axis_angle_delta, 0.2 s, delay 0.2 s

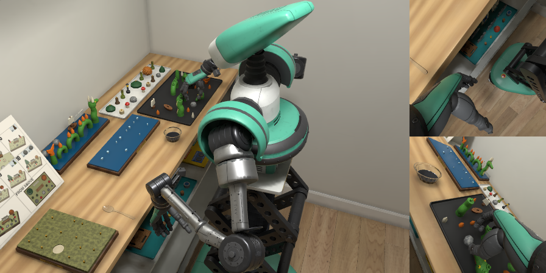R 394 -395 55, 4 2 -100, 88 47 4, 38, tips 15 20 125, 24 73 126, 6 73 125, -10 41 66, -21 39 60. L 181 268 -27, -61 10 -78, -74 26 61, 96, tips 15 12 123, 21 -106 124, 4 -106 125, -13 -107 122, -28 -104 102. Base. Camera -190 1032 1035, 27 -74 -62, -94 -35 1

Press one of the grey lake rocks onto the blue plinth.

right position: -0.1 -0.1 -0.3; rotation: -0.24 0.22 0.94 0.2; gripper: 3.8; thumb: 0.0 0.0 0.0; middle: 0.0 0.0 0.0; ring: 0.0 0.0 0.0; little: 0.1 0.1 -0.1
left position: 0.0 0.0 0.0
base: 0.0 0.0 0.0
